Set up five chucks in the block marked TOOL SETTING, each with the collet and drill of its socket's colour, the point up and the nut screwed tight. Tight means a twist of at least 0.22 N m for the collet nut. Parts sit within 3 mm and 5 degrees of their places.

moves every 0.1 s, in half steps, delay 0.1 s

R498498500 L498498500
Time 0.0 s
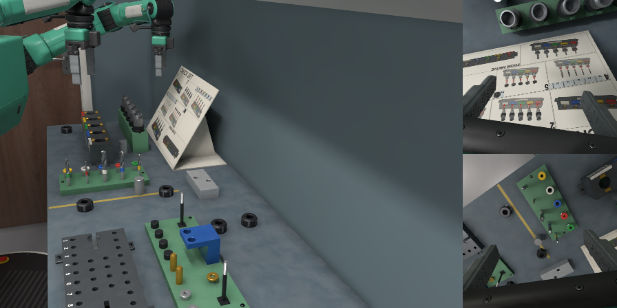C523 R403569519500600499496501600110e363529437 L437582620500600500495500600110e373541686

B499497502
B498491505
B495481511
B493471517
B490462522
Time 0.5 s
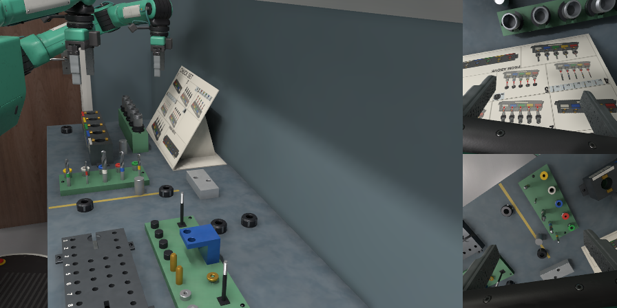C523 R403569516500600499493501600110e365529432 L434582618500600500492500600110e368540681

B489454526
B487447530
B486441534
B485436536
B485432538
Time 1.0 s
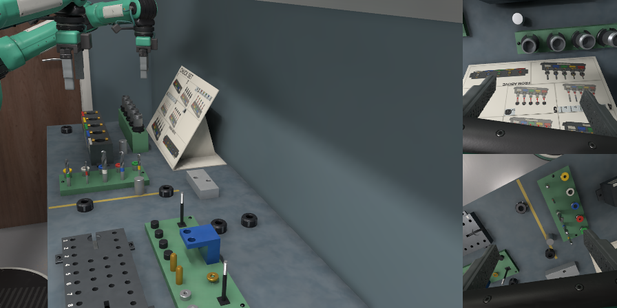C523 R403569500500600499482501598110e375529413 L422582605500600500481500598110e349541661

B485432539
B485432539
B485433538
B485436536
B486440534
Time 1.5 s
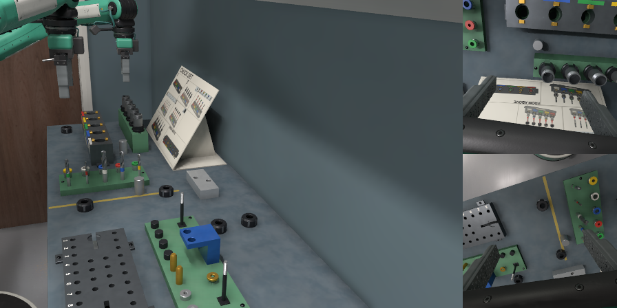C523 R405569482500600499470501595110e387529395 L411582589500600500469500595110e334541638

B487446531
B489453527
B490461523
B492470517
B495480511
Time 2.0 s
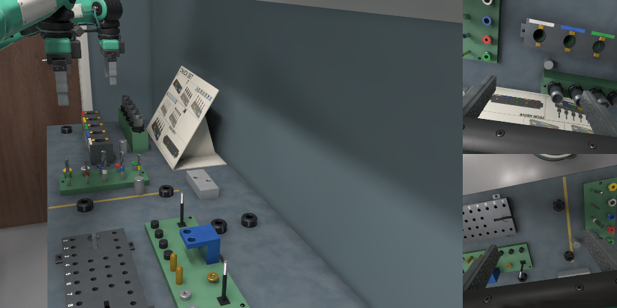C523 R409569468500600499460500592110e401529378 L403582574500600501459499591110e319541613

B498489506
hold
hold
hold
hold
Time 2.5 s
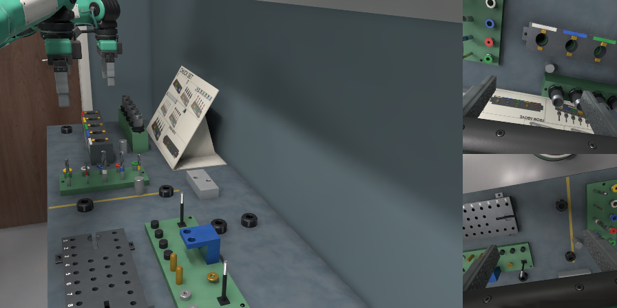C523 R409569467500600499459501591110e403529376 L403582574500600500458500591110e318541610

hold
hold
hold
hold
R498494500 L498494500
R498484498e502486502 L498482498e504486498
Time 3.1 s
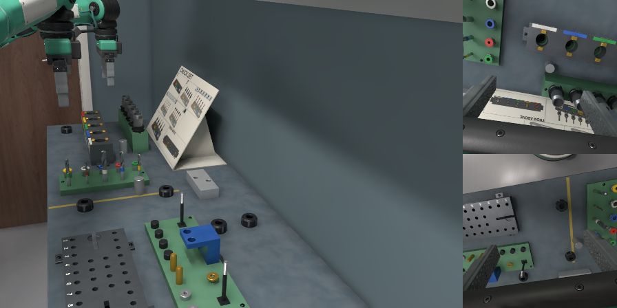C523 R409569467500600499459501591110e403529376 L403582573500600500458500591110e318540610

R496468498e502470502 L496468498e504470498
R496456500e502460504 L496456498e504460498
R496446500e502458506 L496446500e504458496
R498448500e502458504 L498448500e506458496
R498456500e502460504 L498456500e506460498
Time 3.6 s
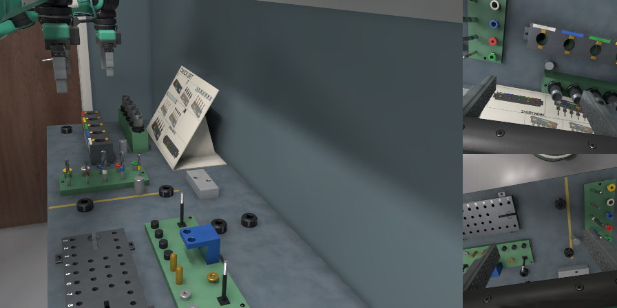C523 R409560467500600499459501591110e402521376 L403573573500600500458500591110e318532610

R498460500e502460502 L498460500e504462498
R498460498e502462502 L498458500e504462498
R496462498e504462502 L498460500e504464500
R496456500e504460504 L498456498e504460498
R498458500e502460504 L498458498e504460498
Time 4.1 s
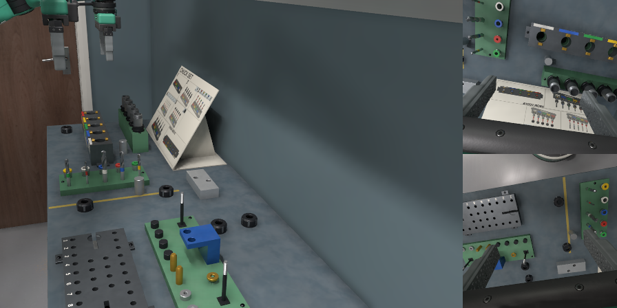C523 R409548467500600499459501591110e402508376 L403561573500600500458500591110e318519610

R498460500e502462504 L496460500e504462498
R498460498e502462502 L496460500e504464500
R496464500e504462502 L498464500e504464500
R496478500e504472502 L498478500e504474500
Re504488502
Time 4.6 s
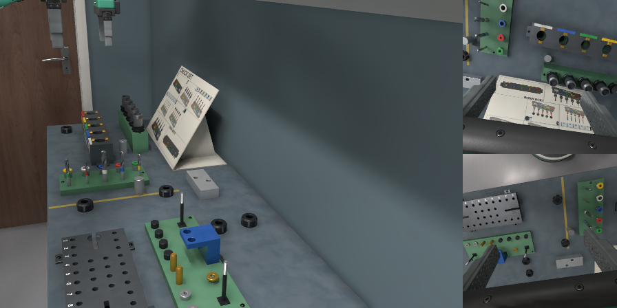C523 R409538467500600499459501591110e403498376 L403551573500600500458500591110e318510610

hold
hold
L498498498
hold
R498500496 L496500504500498500460
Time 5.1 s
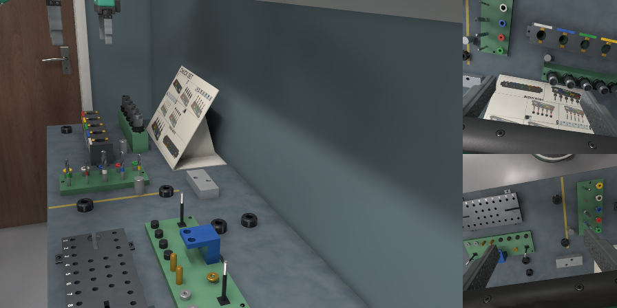C523 R409538467500600499459501591110e403498376 L403551573500600500458500591110e318509610

R500502490 L496506516500494500460
R506508482 L494518538500490500460
R510516472 L494530564500488500474
R514522460 L492540586500488500500
R520528448 L490546594500490498500
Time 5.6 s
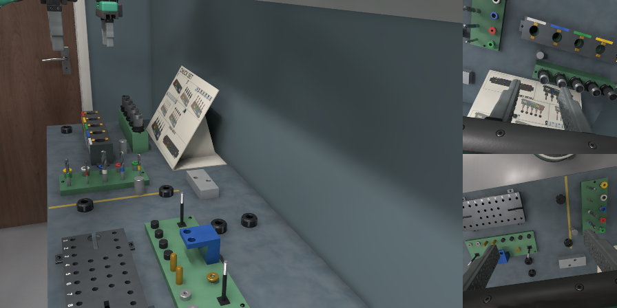C523 R412541461500600499459501591110e402502371 L402557586499600500450499587050e314514615

R524532442e488536452 L490548596500490498500e472530526
R524534438e486536450 L490548598500488500500e476526520
R524532438e486540452 L492546598500488500500
R524536438e484542452 L490548598500490500500
R524534440e482540456 L492546596500490498500
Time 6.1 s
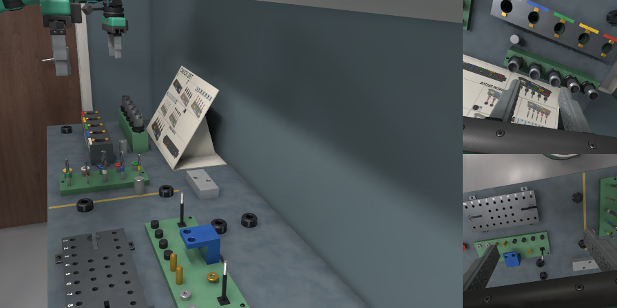C523 R419551446500600500459500591110e398513357 L399570612500600500442500582050e306522621

R524534438e480540456 L492548598502488500500
R524534438e480540460 L490548598502488500500
R524534440e480538464 L492546596500490498500
R524534440e480538466 L492546598500490498500
R524532442e478534468 L492548596502488500500
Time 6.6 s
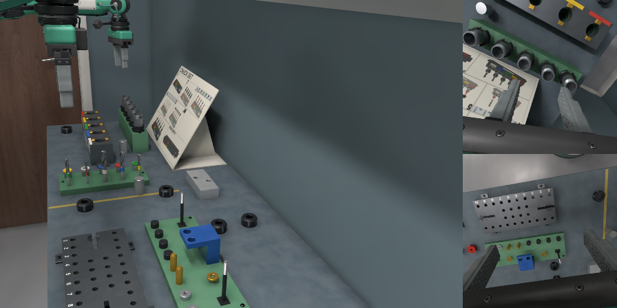C523 R426560430500600499459500591110e392524345 L397584639500600499434501575050e304529623

R522530446 L492550592502488500500
R518526452 L492554586500490500500
R516522460 L494556570500490498500
R512516468 L496558544502488498500
R508512476 L496552522502490500500
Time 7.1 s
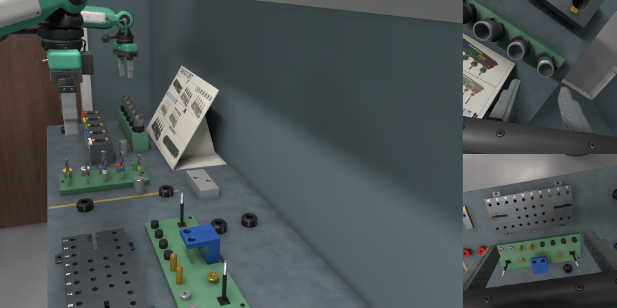C523 R431567419500600499459500591110e388530340 L395597658500600499427501569050e308536623

R504506484500500498500 L498536506
R500504490 L498518500
R498500496 L498506498
hold
hold
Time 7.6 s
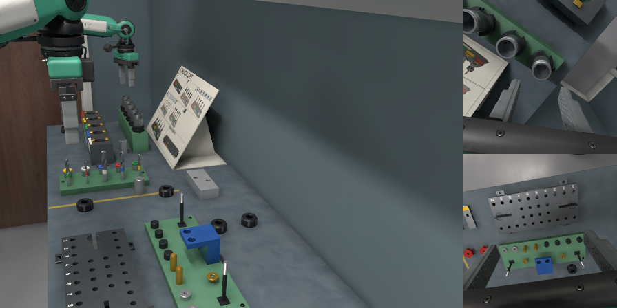C523 R432569416500600499459501591110e386533338 L394604660500600500425500566050e309540623

hold
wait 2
R496496498 L496496496
hold
R496498498 L496496498
hold
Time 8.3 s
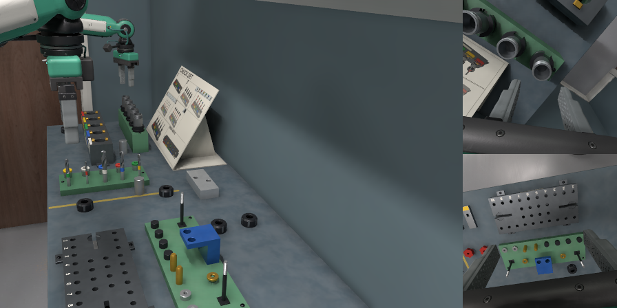C523 R432568416500600499459501591110e386533338 L394604659500600500425500567050e309540623

hold
L496510498
L494526496
L490548496
L490560496
L492558496
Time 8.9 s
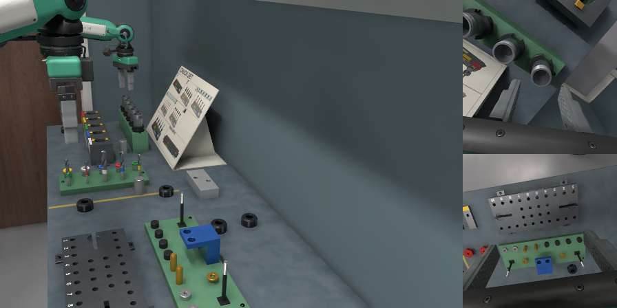C523 R432569416500600499459501591110e386533338 L393611659500600500425500567050e308543624

L496548496e510516496
L498534498
L500518498
hold
hold
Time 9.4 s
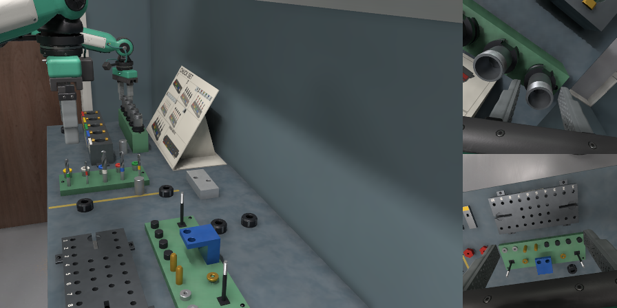C523 R432569416500600499459501591110e386533338 L393621659500600500425500567050e308546623

hold
L496498500500500500460
L498498500500500500460
L498498500500500500460
L498498498500500500469
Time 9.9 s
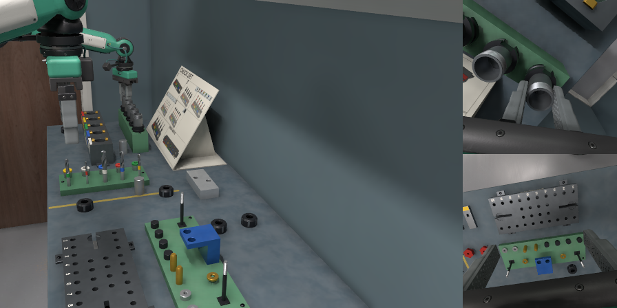C523 R432569416500600499459501591110e386533338 L393621659500600500425500567031e309546623

hold
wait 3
L498484498
L498464498
L498430500
L496404498
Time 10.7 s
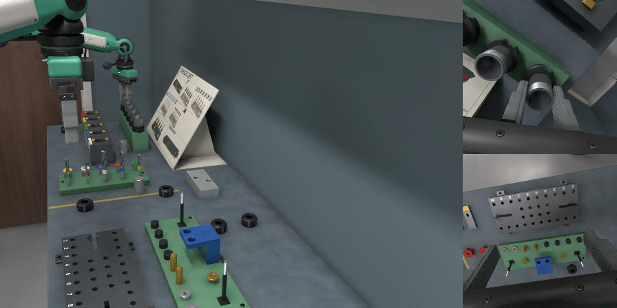C523 R432569416500600499459501591110e386533338 L393619659499600500425500567031e308545624

L486398492
L474412486
L450438478
L428464468
L408482460502500500500e404490520
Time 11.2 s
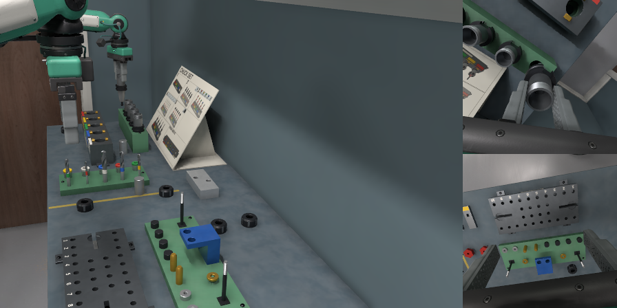C523 R432569416500600499459501591110e386533337 L388598656500600500425500567031e299537626

L400490454e398496516
L406502454e406506510
L422514462
L448532474
L474544486
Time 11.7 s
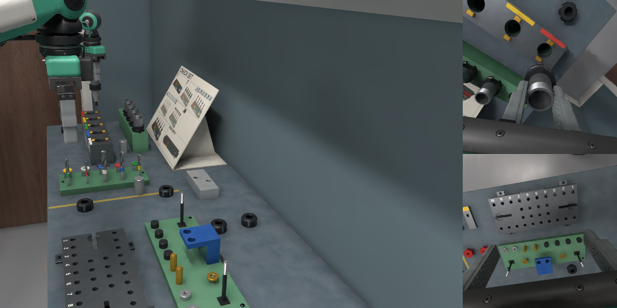C523 R432568416500600499459501591110e386533338 L364599644500600501425500567031e271538629

L490540492
L494526496
L496508496
hold
L498494498
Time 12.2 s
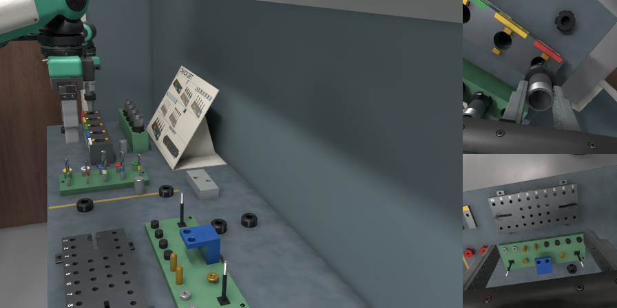C523 R432569416500600499459501591110e386533338 L362608643500600500425500567031e270540629

hold
L500496498
L500508496
L498522496
L498530496
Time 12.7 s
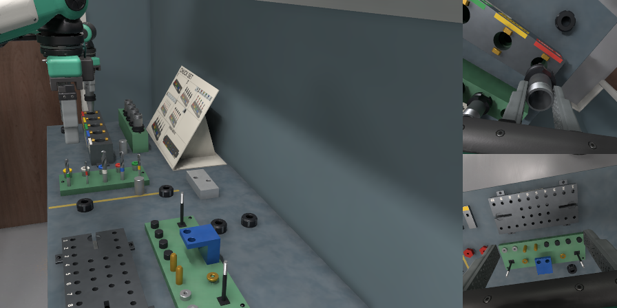C523 R432569416500600499459501591110e386533338 L362610643500600500425500567031e270541629

L500528496
L500528496
L500526496
L498520496
L498510496
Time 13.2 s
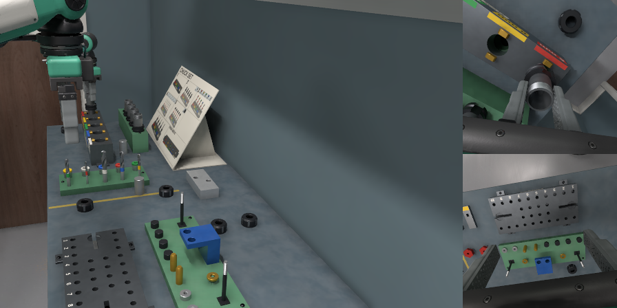C523 R432569416500600499459501591110e386533338 L362619642500600500425500567031e272543630

L498506498
L498504498
L498506498
L498508498
hold
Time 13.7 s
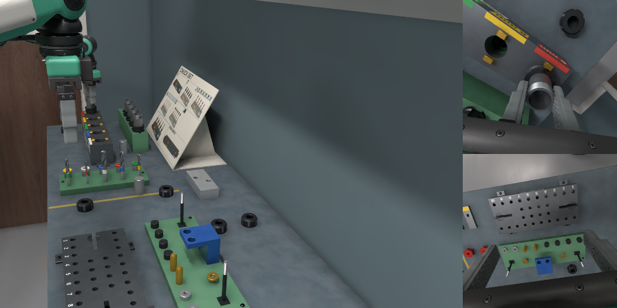C523 R432568416500600499459501591110e386533338 L362620642500600501425500567031e272544630

hold
L496500498
L496494498
L496496498e506494500
L496500498e508494500
L496504498
L496508498
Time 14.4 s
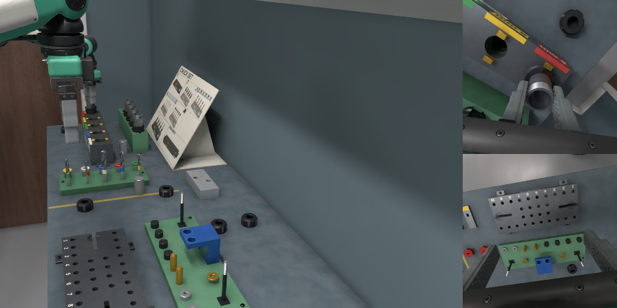C523 R432568416500600499459501591110e386533338 L362620642500600500425500567031e272543630

hold
hold
L496500498
L494494498
L496496498
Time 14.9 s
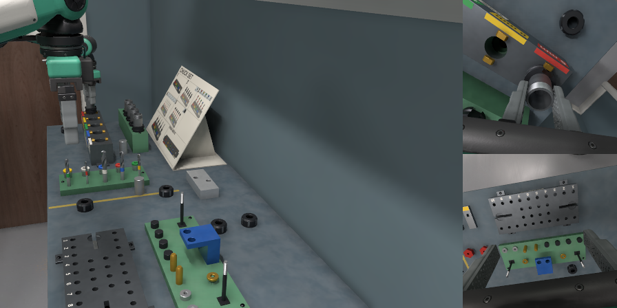C523 R432569416500600499459501591110e386533338 L362620642500600501425500567031e271543630

L498498498
L498500498
L498500498
L498498498
L498496498
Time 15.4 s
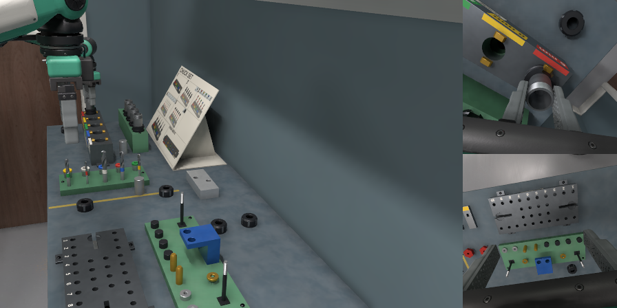C523 R432568416500600499459501591110e386533338 L361622642500600500425500567031e272543630

hold
hold
L498498498500500500519
hold
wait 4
L498490498
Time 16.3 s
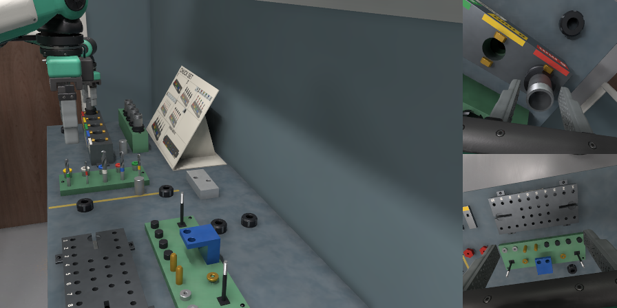C523 R432569416500600499459501591110e386533338 L361622642500600500425500567050e272543630

L498476498
L502456500
L508436500500504500500
L528434500500508500500
L556448498500510500500
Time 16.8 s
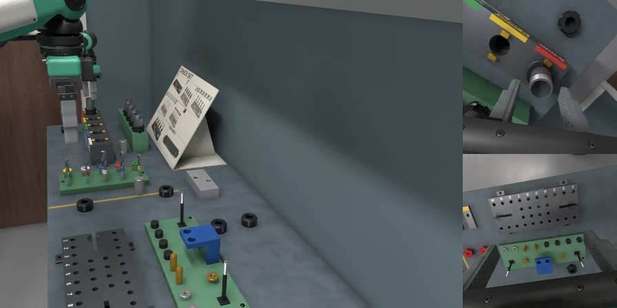C523 R432568416500600499459501591110e386533338 L363611642500600500427500568050e273541629

L582470500500508500500e588476492
L600484500500508500500e610482486
L608490502500508500500
L602498500500508500500
L584512500502508500500
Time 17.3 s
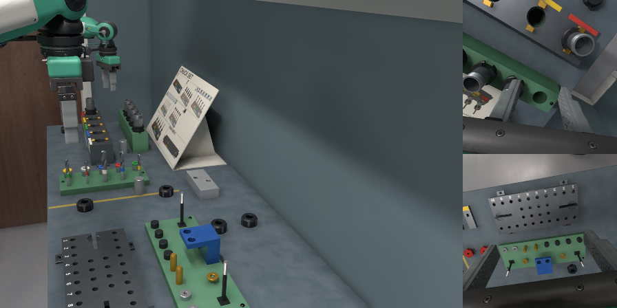C523 R432569416500600499459501591110e386533338 L387606643499600500432500574050e299538626

L560536500502508500500
L536556500500508498500
L514564500500508498500
L500558502500506498500
L496540500
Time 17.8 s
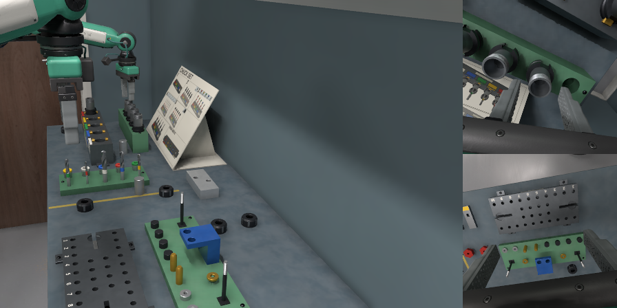C523 R432569416500600499459501591110e386533338 L399617644499600500438499578050e310544623

L496520500
L498506498502500500500
hold
hold
hold
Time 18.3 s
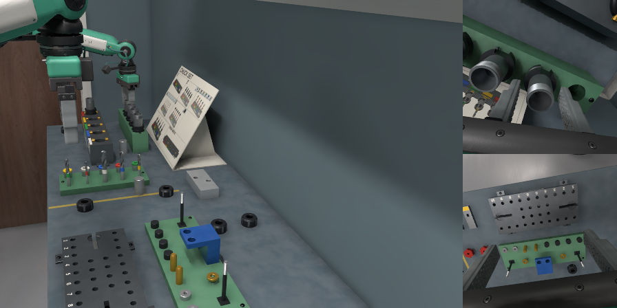C523 R432569416500600499459501591110e386533338 L399622644499600501438499579050e311546622

hold
L496498500
L496498502
hold
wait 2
L498498500500500500460
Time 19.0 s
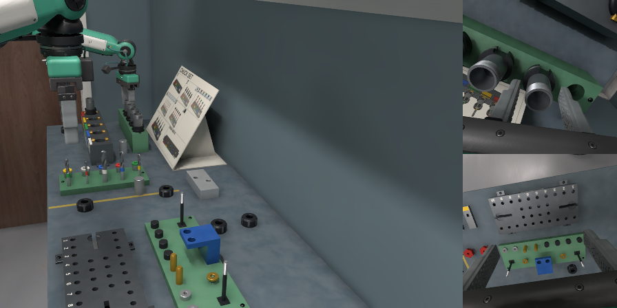C523 R432569416500600499459501591110e386533338 L399622644499600501438499579050e310546623

L498498500500500500460
L498498498500500500464
hold
hold
hold
hold
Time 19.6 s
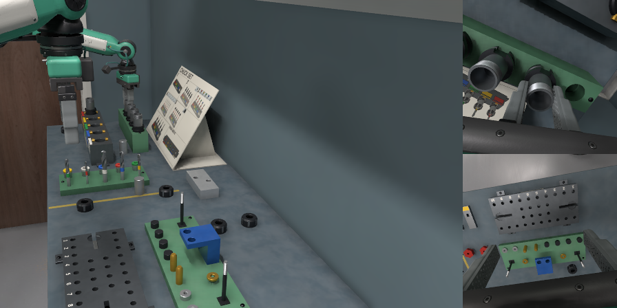C523 R432569416500600499459501591110e386533338 L399622644499600501438499579030e311545623

hold
L496484500
L496464500
L498430500e500468498
L496406498e498458498
L488396492e488460502
L476410484e478468506
